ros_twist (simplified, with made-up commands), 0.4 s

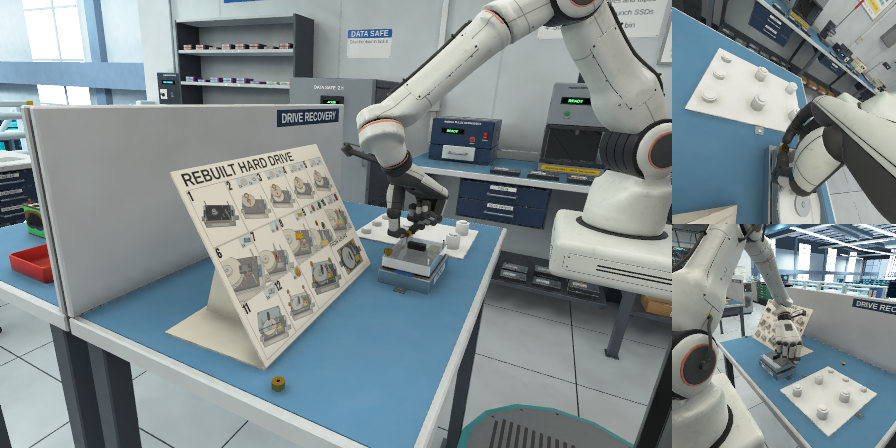R 486 179 53, -2 -2 -100, -38 -93 2, 7, tips 24 46 154, 26 86 156, 9 63 92, -14 60 82, -31 58 74. Base. Camera 218 1053 369, 45 -84 -31, -88 -48 4

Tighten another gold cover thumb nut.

twist: {linear: {x: 0.003, y: -0.005, z: 0.000}, angular: {x: 0.00, y: -0.01, z: 1.87}}
gripper: {position: 0.007}
thumb: {thumb_x: 0.000, thumb_y: 0.000, thumb_z: 0.000}
index: {index_x: 0.000, index_y: 0.000, index_z: 0.000}
middle: {middle_x: 0.000, middle_y: -0.003, middle_z: 0.013}
ring: {ring_x: 0.000, ring_y: -0.005, ring_z: 0.019}
little: {little_x: 0.002, little_y: -0.006, little_z: 0.019}
cmd_vel: {linear: {x: 0.000, y: 0.000}, angular: {z: 0.000}}
